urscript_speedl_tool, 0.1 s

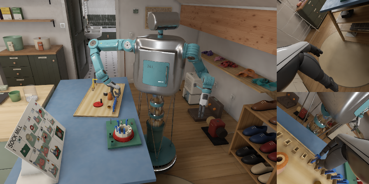R -175 711 1312, 0 100 -4, 100 0 -2, 5, tips 15 32 124, 15 61 125, 6 44 74. L 455 704 1093, 2 99 15, 29 -14 94, 96, tips 15 12 123, 21 -106 124, 4 -106 125. Base. Camera 794, 1 45 89, 100 -1 0

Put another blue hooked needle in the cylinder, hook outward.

speedl(in_tool([0.000, 0.000, 0.000, 0.00, 0.00, 0.00]), a=5) # right
rq_move(252) # right
set_thumb([0.001, 0.020, 0.000]) # right
set_index([0.002, -0.017, 0.000]) # right
set_middle([0.000, 0.000, 0.000]) # right
speedl(in_tool([0.000, 0.000, 0.000, 0.00, 0.00, 0.00]), a=5) # left
rq_move(0) # left
set_thumb([0.000, 0.000, 0.000]) # left
set_index([0.000, 0.000, 0.000]) # left
set_middle([0.000, 0.000, 0.000]) # left
set_base([0.000, 0.000, 0.00])
